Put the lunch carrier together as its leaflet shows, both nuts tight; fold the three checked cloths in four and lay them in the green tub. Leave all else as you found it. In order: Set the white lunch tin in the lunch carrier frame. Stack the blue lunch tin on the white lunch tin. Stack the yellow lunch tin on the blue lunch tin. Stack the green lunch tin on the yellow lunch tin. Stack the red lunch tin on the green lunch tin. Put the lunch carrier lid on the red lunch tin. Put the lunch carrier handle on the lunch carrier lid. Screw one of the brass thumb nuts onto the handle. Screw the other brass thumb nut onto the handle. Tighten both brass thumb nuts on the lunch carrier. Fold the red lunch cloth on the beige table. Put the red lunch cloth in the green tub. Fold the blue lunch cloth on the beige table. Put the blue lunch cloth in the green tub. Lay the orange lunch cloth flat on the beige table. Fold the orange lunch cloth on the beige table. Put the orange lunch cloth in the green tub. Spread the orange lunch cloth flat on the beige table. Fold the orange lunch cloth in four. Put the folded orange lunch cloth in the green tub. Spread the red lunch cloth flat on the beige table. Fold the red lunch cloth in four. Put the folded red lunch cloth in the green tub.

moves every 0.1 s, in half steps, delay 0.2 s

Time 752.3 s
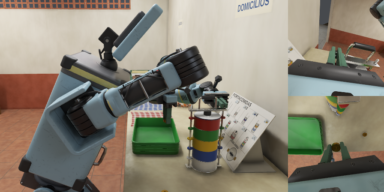C514 R525578485500600500529500404027e530510409 L584563482508509401400500492007e517575577

R511442493500466500500
R511442493498466500500
R515446493498466500500
R521458494500468500500
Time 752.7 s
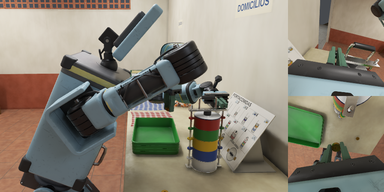C514 R527565483500600500552500414027e528508406 L584563482508509401400500492007e517575577

R533468495500468500500
R546482498500468500500
R556494500500468500500
R560500499500466500500e511518509
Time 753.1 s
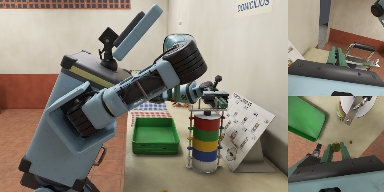C514 R533556482500600500571500430027e529510406 L584563482508509401400500492007e517575577

R562502499500468500500e509516509
R554506500500474500500e509516509
R542510499500478498500
R526510500500486498500
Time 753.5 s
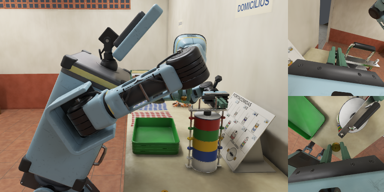C514 R544556481500600500585500447027e531513407 L584563482508509401400500492007e517575577

R514512499500492500500
R506510500
R502506500
R500504500
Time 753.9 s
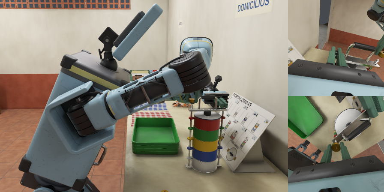C514 R551558481500600500591500458027e533516408 L584563482508509401400500492007e517575577

hold
R500500500
hold
hold
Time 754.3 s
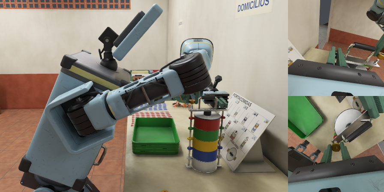C514 R551559481500600500590500457027e533516408 L584563482508509401400500492007e517575577

hold
R500502500
hold
R500504502
hold
R500504502
hold
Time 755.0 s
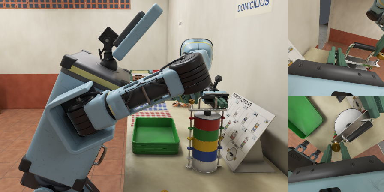C514 R551559481500600500590500457027e533516408 L584563482508509401400500492007e517575577

hold
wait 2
R502502500
hold
R500504500
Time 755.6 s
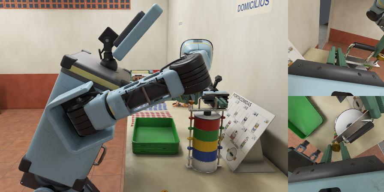C514 R551560482500600500590500457027e533517408 L584563482508509401400500492007e517575577

R500504500
R502506500
hold
R502506500
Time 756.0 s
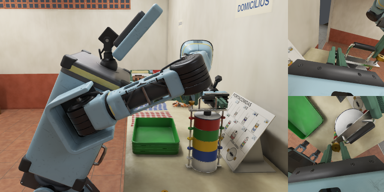C514 R551561482500600500590500457027e533517408 L584563482508509401400500492007e517575577

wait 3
R502506500500514500500
R502506500500532500500
R500504500500548500500e494486502
R500500500500562500500
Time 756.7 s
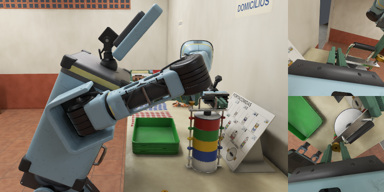C514 R551561482500600500585500447027e533517408 L584563482508509401400500492007e517575577

R500500500500568500500
R500500500500570500500
R500500500500568500500e490480501
R500500498500568500500
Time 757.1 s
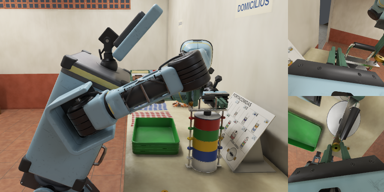C514 R551561482500600500556500417027e532515408 L584563482508509401400500492007e517575577

R500500500500570500500
R500500500498568500500
R500500500500568500500e490480503
R500500500500570500500
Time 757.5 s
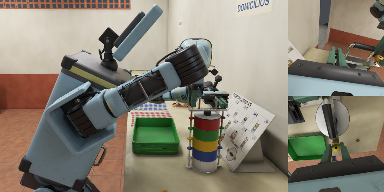C514 R551561482500600500500500400027e530510409 L584563482508509401400500492007e517575578

R500500498500568500500
R500500500500568500500
R500500500500568500500e488480503
R500500500500566500500
